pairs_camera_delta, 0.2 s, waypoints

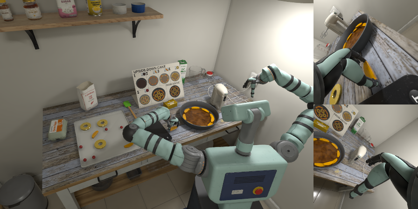R 553 -82 1132, -3 78 62, -9 -62 78, 81, tips 13 -10 103, 18 89 104, 3 90 105. L 118 164 1307, -3 78 62, -83 32 -45, 39, tips 13 -3 105, 12 -74 106, 6 -36 57. Base. Camera 964, 4 -78 -62

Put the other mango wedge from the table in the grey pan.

R: position x=+0 y=+0 z=-1 rotation rx=+0.1 ry=+0.0 rz=+0.0 | L: position x=+1 y=-15 z=-12 grip=-15 thumb thumb_x=+0 thumb_y=-7 thumb_z=+1 index index_x=+0 index_y=+7 index_z=+0 middle middle_x=+0 middle_y=+0 middle_z=-1 | base forward=+0 left=+0 turn_left=+0.0
